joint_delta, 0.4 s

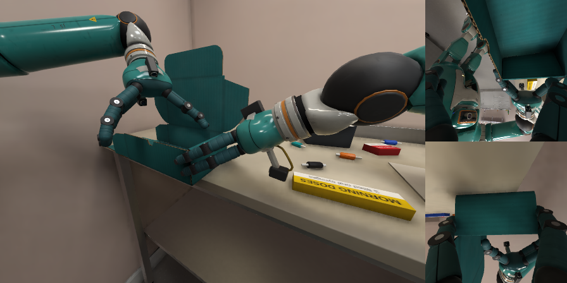R joints 89 43 -81 111 50 -23 -62, 446 142 47, 20 84 -50, -97 22 -1, 126, tips 0 -77 144, 12 72 147, -12 75 146. L joints 59 71 -27 107 -64 95 21, 396 212 93, -29 -50 -81, 88 -47 -2, 126, tips 0 92 135, 12 -91 136, -12 -91 136. Torso joints 440. Base. Head 22 19. Camera 191 35 162, 88 35 -32, 37 -93 0

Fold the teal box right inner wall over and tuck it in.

R500499499498500501498493t500522506i500477506m500491504 L509526498524498467631500t500491506i500509506m500507505 B500500500 E499500
